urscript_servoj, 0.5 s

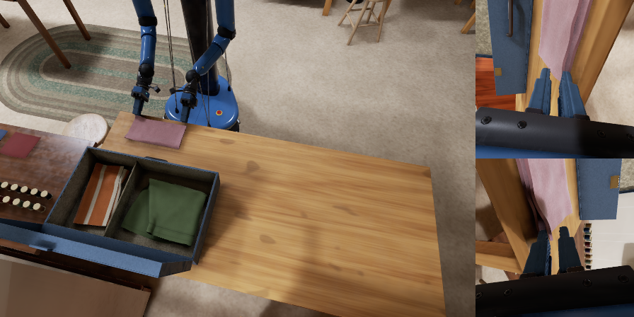R joints -18 -8 93 -40 -23 134, 577 -108 32, 93 4 -37, 37 2 93, 16. L joints -18 -10 96 -48 -27 142, 562 141 32, 93 4 -38, -37 -2 -93, 16. Torso joints 657. Base. Camera 1314 622 1170, -46 -13 -88, -24 97 -1
servoj([-0.3137, -0.1384, 1.6304, -0.6990, -0.3976, 2.3387]) # right
rq_move(212) # right
servoj([-0.3214, -0.1782, 1.6737, -0.8327, -0.4692, 2.4835]) # left
rq_move(213) # left
set_torso([0.657])
set_base([0.000, 0.000, 0.0000])

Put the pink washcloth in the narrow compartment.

servoj([-0.3329, -0.1955, 1.7003, -0.7115, -0.4202, 2.3537]) # right
servoj([-0.3443, -0.2210, 1.7283, -0.8449, -0.4936, 2.4985]) # left
